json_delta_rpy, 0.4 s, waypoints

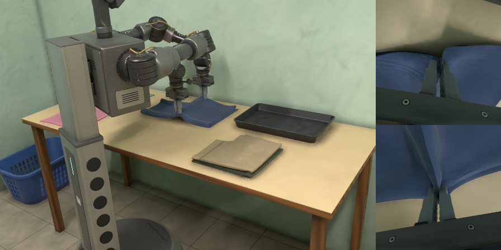R 420 90 59, 0 0 -100, 35 -94 0, 6. L 639 172 58, 1 0 -100, 35 -94 0, 7. Base. Camera -580 -1537 797, 50 77 -39, 82 -56 -6

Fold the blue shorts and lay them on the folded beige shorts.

{"right": {"position": {"x": 0.3, "y": 0.3, "z": 24.0}, "rotation": {"roll": -0.1, "pitch": 0.1, "yaw": 0.0}, "grip": 0.04}, "left": {"position": {"x": 0.5, "y": 0.3, "z": 23.8}, "grip": 0.02}, "base": {"forward": -0.1, "left": 0.0, "turn_left": 0.0}}
